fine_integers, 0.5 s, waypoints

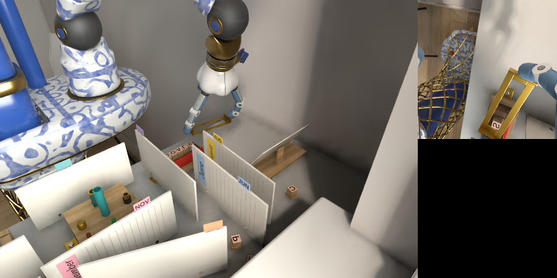R 216 -329 103, 11 35 -93, -33 -87 -36, 129, tips 0 -82 146, 39 24 148, -77 43 144. Base. Camera -192 -813 470, 51 63 -59, 76 -65 -5
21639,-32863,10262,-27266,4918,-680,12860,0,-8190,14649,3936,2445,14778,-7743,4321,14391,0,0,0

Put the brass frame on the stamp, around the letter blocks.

15009,-31980,9909,-27568,2685,-146,11350,0,-8177,14627,3190,2386,14689,-7118,4083,14603,-15,-1,1
